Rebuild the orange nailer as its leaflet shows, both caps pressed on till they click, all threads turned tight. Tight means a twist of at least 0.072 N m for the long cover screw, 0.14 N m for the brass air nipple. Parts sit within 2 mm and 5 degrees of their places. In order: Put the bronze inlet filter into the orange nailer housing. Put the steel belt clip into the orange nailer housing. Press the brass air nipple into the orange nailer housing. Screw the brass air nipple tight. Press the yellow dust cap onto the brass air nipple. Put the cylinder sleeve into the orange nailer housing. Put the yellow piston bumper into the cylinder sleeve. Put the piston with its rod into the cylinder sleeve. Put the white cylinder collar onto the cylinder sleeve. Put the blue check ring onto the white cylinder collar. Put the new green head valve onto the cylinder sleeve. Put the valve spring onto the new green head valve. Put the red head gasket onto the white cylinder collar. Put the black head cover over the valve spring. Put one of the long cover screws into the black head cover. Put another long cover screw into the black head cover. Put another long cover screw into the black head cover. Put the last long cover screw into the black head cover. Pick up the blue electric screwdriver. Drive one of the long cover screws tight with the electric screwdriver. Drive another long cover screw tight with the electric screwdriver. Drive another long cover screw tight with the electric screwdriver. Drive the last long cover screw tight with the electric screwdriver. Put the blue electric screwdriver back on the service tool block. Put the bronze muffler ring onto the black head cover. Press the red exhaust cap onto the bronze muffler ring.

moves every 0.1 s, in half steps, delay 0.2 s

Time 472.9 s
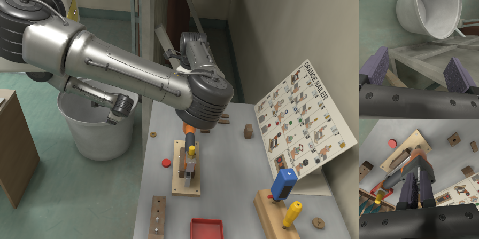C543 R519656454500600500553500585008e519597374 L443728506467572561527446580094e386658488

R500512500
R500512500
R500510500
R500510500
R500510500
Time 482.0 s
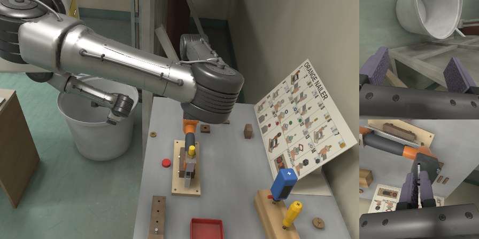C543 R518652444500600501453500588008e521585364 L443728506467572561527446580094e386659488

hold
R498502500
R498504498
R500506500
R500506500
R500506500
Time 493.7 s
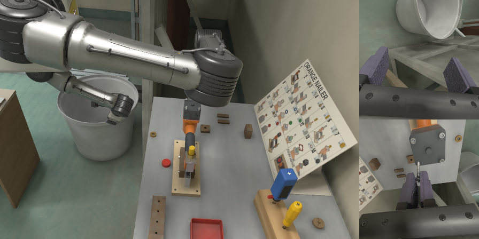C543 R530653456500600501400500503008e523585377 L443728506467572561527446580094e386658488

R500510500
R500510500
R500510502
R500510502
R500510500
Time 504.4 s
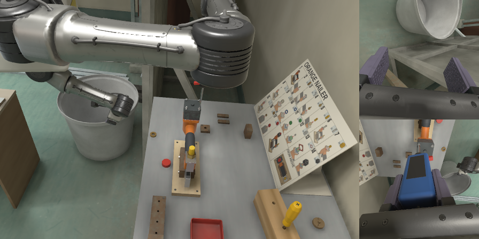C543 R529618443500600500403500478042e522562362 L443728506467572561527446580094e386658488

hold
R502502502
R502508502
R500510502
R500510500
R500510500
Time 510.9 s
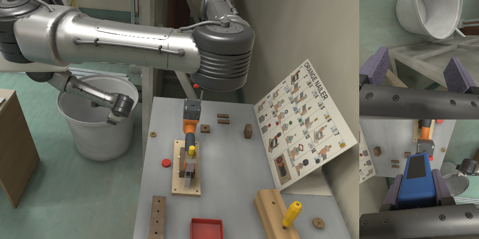C543 R529621444500600500403500474042e522564363 L443728506467572561527446580094e386658488

R500502500
R500494500
R500486500
R500478500
R500478500
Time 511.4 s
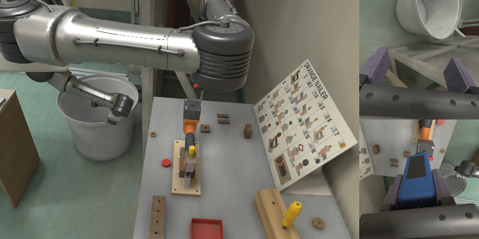C543 R529620443500600500404500471042e522564363 L443728506467572561527446580094e386658488

R500486500
R496494498
R474498499500504500500
R452500501500510500500
R450506502500510500500
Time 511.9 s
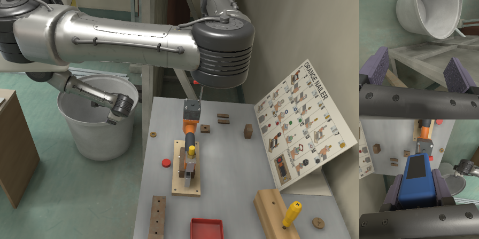C543 R528617443500600500404500471042e522562362 L443728506467572561527446580094e386658488

R460508501500508500500
R476506499
hold
hold
hold
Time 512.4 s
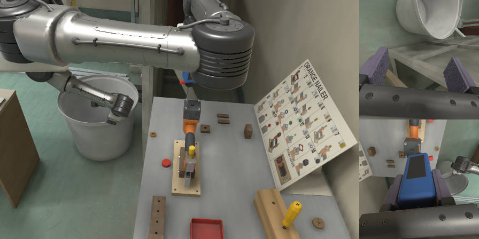C543 R518619443500600500403500477042e522563362 L443728506467572561527446580094e386658488

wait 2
R502502502
R502508504
R500510502
R500510500
R500512500
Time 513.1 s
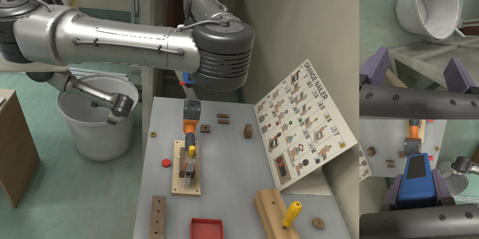C543 R518620444500600500403500477042e522564363 L443728506467572561527446580094e386658488

R500510500
hold
R498508498
hold
hold
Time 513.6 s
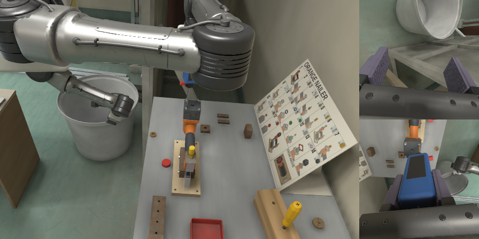C543 R518620444500600500403500477042e522564363 L443728506467572561527446580094e386658488

R500508500
R500508500
hold
hold
hold
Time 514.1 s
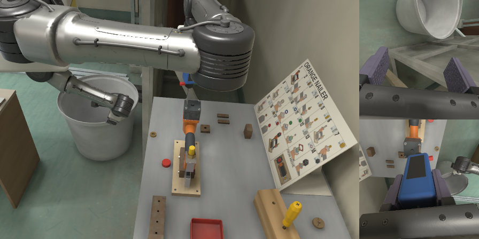C543 R518620444500600500403500477042e522564363 L443728506467572561527446580094e386658488

R500510500
hold
hold
hold
hold
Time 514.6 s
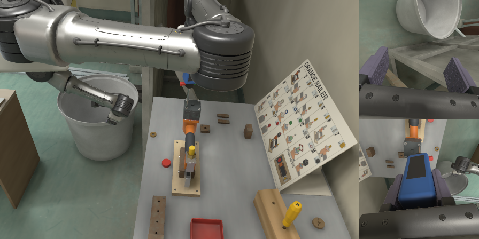C543 R518620444500600500403500477042e522564363 L443728506467572561527446580094e386658488

hold
hold
hold
hold
hold
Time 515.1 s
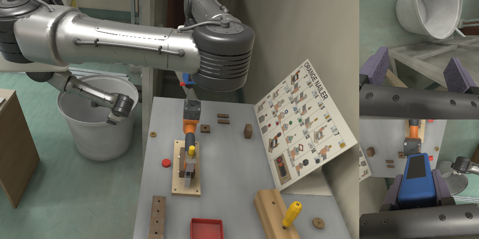C543 R518620444500600500403500477042e522564363 L443728506467572561527446580094e386658488

R498510498
hold
hold
hold
hold
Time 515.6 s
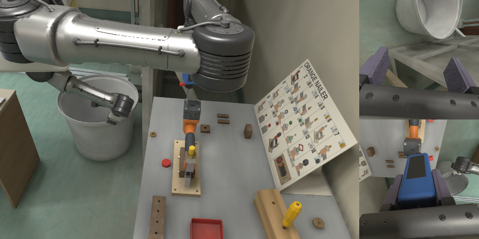C543 R518621444500600500403500477042e522564363 L443728506467572561527446580094e386658488

hold
hold
R500510500
hold
hold
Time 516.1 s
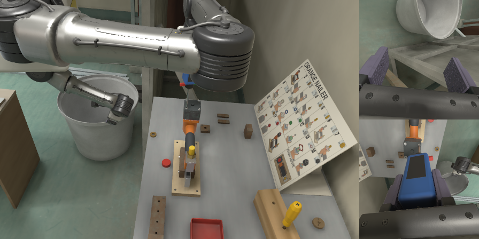C543 R518621444500600500403500477042e522564363 L443728506467572561527446580094e386658488

hold
hold
hold
hold
hold
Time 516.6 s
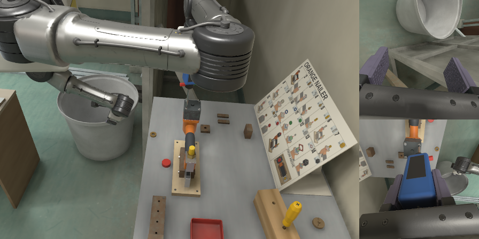C543 R518621444500600500403500477042e522565363 L443728506467572561527446580094e386658488

hold
R500510500
hold
hold
R498510498
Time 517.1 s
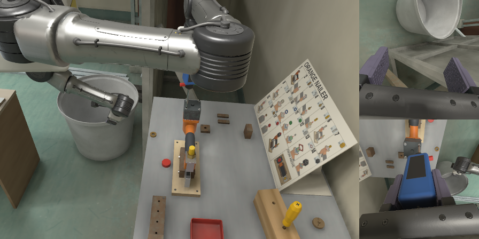C543 R518621444500600500403500477042e522565363 L443728506467572561527446580094e386658488

hold
hold
hold
R500508500
hold
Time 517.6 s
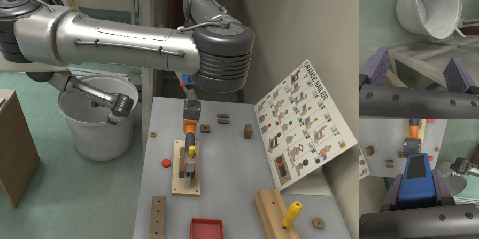C543 R518621444500600500403500475042e522565363 L443728506467572561527446580094e386658488

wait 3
R500508500500500500500
R500506500500496500500
R498504498500492500500
R498504498500492498500
hold
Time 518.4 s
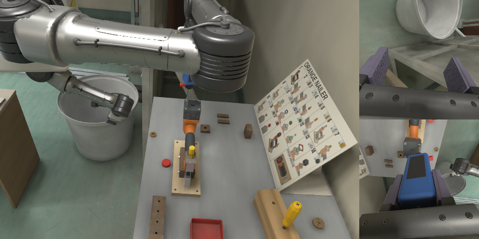C543 R518621444500600500404500474042e522565363 L443728506467572561527446580094e386658488

R500502500500498500500
R500494500
R500486500
R500478500
R500478500
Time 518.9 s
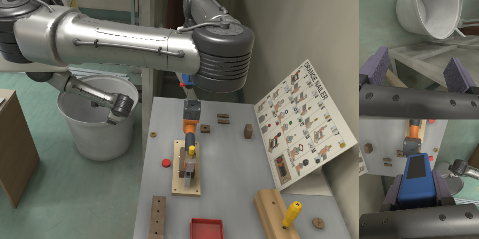C543 R518620444500600500404500471042e522565363 L443728506467572561527446580094e386658488

R500486500
R500494504
R501498526500504500500
R501500548500510500500
R502504550500510500500
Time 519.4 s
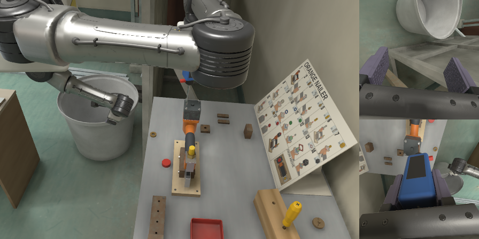C543 R518617445500600500404500471042e522563363 L443728506467572561527446580094e386658488

R501508540500508500500
R501506522
hold
hold
hold
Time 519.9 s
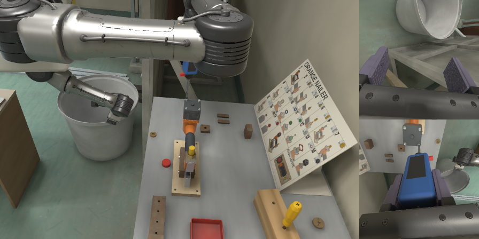C543 R518619455500600500403500477042e524564374 L443728506467572561527446580094e386658488

R500500500
R500504500
R502508500
R502508502
R500506500
R500508500
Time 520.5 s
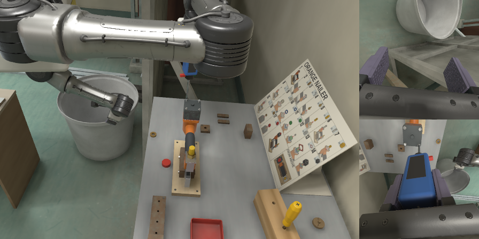C543 R519620455500600500403500477042e524565373 L443728506467572561527446580094e386658488

hold
hold
hold
R498508498
hold
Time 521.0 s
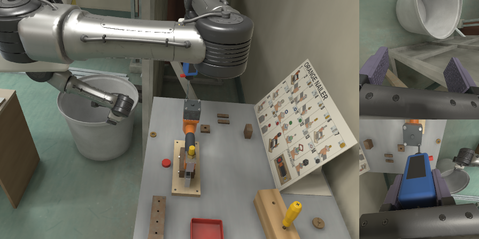C543 R519620455500600500403500477042e524565374 L443728506467572561527446580094e386658488

hold
hold
R500510500
hold
hold
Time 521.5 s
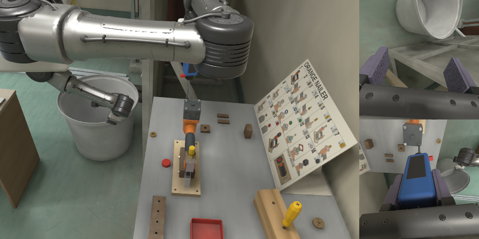C543 R519620455500600500403500477042e524565374 L443728506467572561527446580094e386658488

R498508498
hold
hold
hold
hold
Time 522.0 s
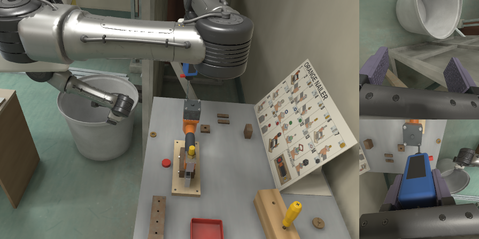C543 R519620455500600500403500477042e524565374 L443728506467572561527446580094e386658488

hold
hold
hold
R500508500
hold
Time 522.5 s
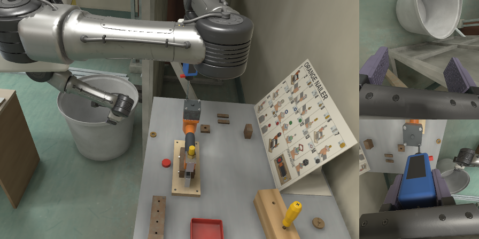C543 R519620455500600500403500477042e524565374 L443728506467572561527446580094e386658488

hold
R500510498
hold
hold
R498508500
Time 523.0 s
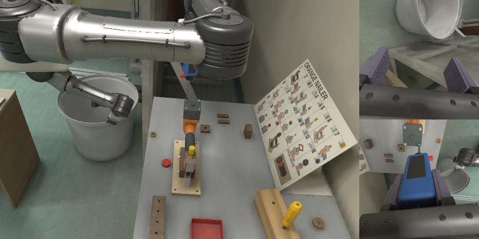C543 R519620455500600500403500477042e524565374 L443728506467572561527446580094e386658488

hold
hold
R500508498
R500510498
hold
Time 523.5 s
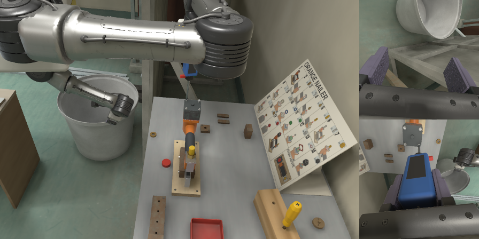C543 R519621455500600500403500477042e524565374 L443728506467572561527446580094e386658488

hold
hold
hold
hold
hold
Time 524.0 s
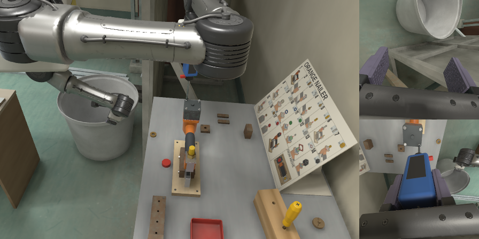C543 R519621455500600500403500477042e524566374 L443728506467572561527446580094e386658488

hold
hold
hold
R498510500
hold
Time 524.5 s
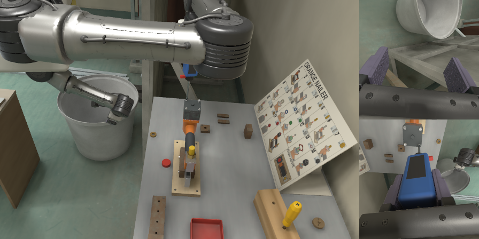C543 R519621455500600500403500477042e524566374 L443728506467572561527446580094e386658488

hold
hold
R500508498
hold
hold
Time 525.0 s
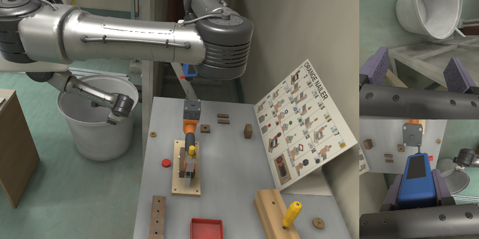C543 R519621455500600500403500477042e524566374 L443728506467572561527446580094e386658488

R500510500
hold
hold
R500508498
hold
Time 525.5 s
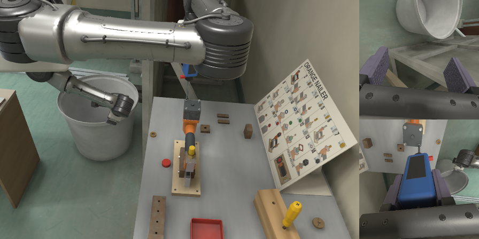C543 R519621455500600500403500475042e524566374 L443728506467572561527446580094e386658488

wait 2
R500508500500500500500
R500506500500496500500
R500504498500492500500
R498504498500492498500
hold
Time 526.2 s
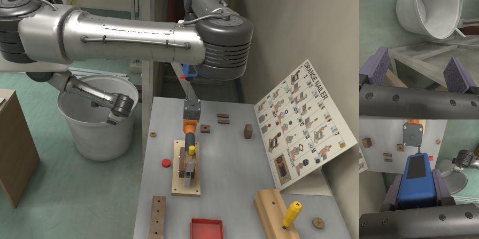C543 R519621455500600500404500474042e524566374 L443728506467572561527446580094e386658488

R500502500500498500500
R500494500
R500484500
R500476500
R502478500
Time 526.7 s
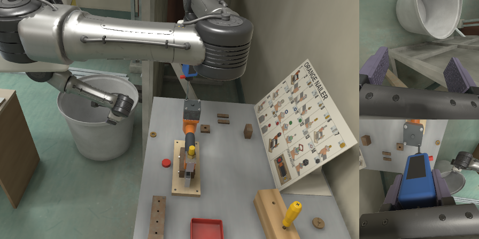C543 R518621455500600500404500471042e524566374 L443728506467572561527446580094e386658488

R500486500
R504494500
R526498499500504500500
R548500499500510500500
R552504496500510500500
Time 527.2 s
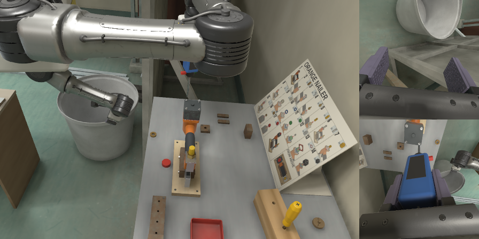C543 R519617455500600500404500471042e524564373 L443728506467572561527446580094e386658488

R542508497500508500500
R522506499
R506502501
hold
R500498500
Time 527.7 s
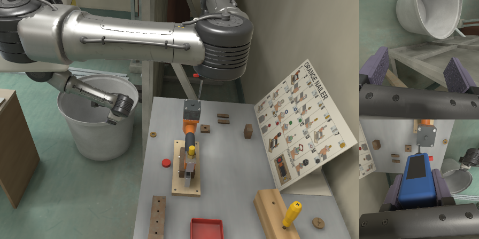C543 R529619454500600500403500477042e524565373 L443728506467572561527446580094e386658488

hold
R502502500
R502506502
R500508502
R500506500
R500506500
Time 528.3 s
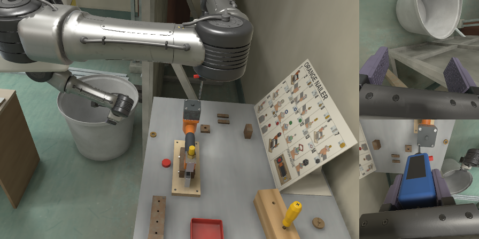C543 R530620454500600500403500477042e524566373 L443728506467572561527446580094e386658488

R500508500
hold
R500510498
hold
hold
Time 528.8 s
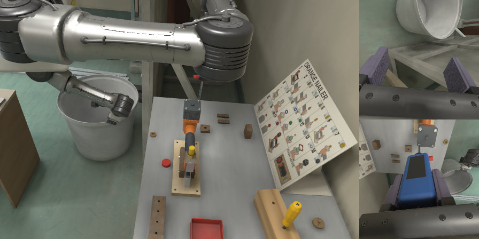C543 R530620454500600500403500477042e524566373 L443728506467572561527446580094e386658488

R498510500
hold
hold
hold
hold
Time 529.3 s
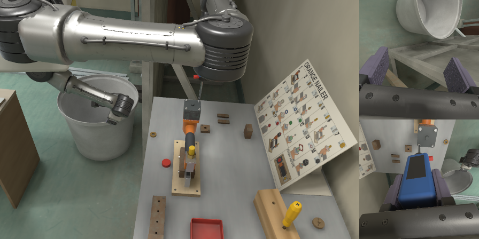C543 R530620454500600500403500477042e524566373 L443728506467572561527446580094e386658488

R500510498
hold
hold
hold
hold
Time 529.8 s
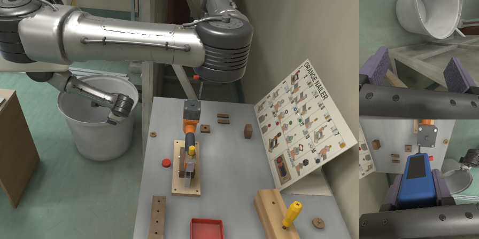C543 R530620454500600500403500477042e524567373 L443728506467572561527446580094e386658488

hold
hold
R498510500
hold
hold
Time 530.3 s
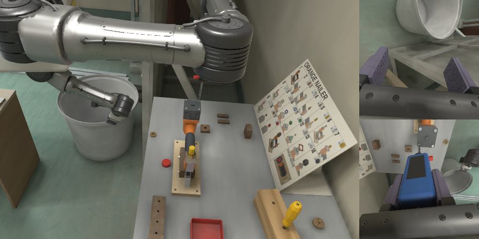C543 R530620454500600500403500477042e524567373 L443728506467572561527446580094e386658488

hold
R500510498
hold
hold
hold
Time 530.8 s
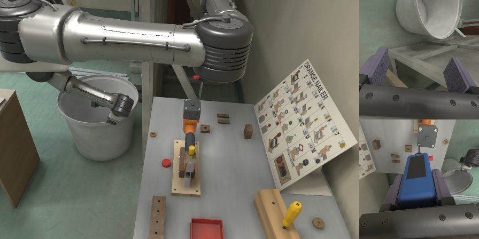C543 R530621454500600500403500477042e524567373 L443728506467572561527446580094e386658488

R500512500
hold
hold
R498510498
hold
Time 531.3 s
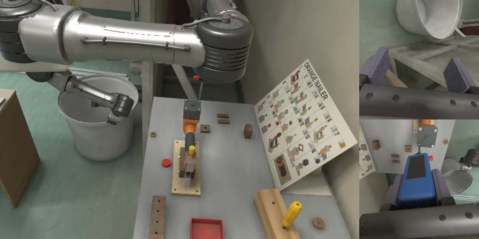C543 R530621454500600500403500477042e524567373 L443728506467572561527446580094e386658488

hold
hold
R500510500
hold
hold
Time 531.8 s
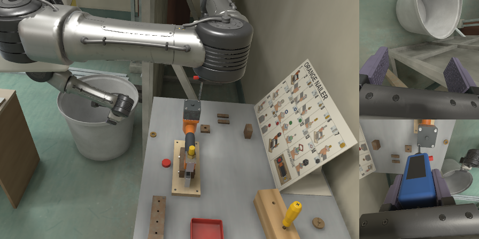C543 R530621454500600500403500477042e524567373 L443728506467572561527446580094e386658488

hold
R498512498
hold
hold
R500510500
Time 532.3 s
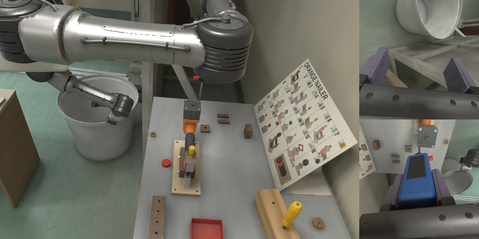C543 R530621454500600500403500477042e524567373 L443728506467572561527446580094e386658488

hold
R500510500
hold
hold
hold
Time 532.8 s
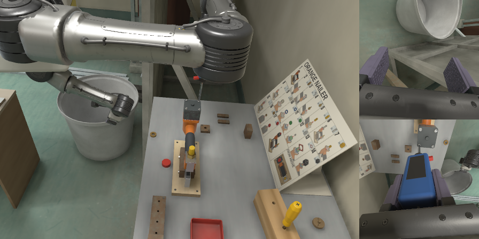C543 R530621454500600500403500476042e524567373 L443728506467572561527446580094e386658488

hold
hold
hold
hold
hold
